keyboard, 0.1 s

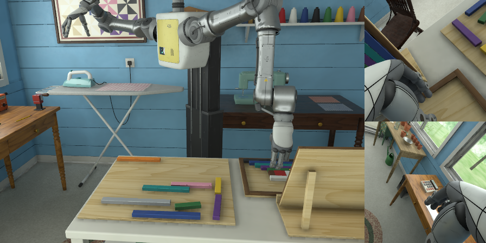R -571 57 1717, 0 100 0, -84 0 -54, 104, tips 9 -10 133, 25 112 135, 7 113 135, -11 113 131. L 324 481 999, 2 93 38, 11 -38 92, 29, tips 15 -28 134, 26 -73 135, 7 -73 135, -11 -43 71. Base. Camera 604, -1 31 95, 100 2 0

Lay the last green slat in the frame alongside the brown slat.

L> a2 r2 s3 x1
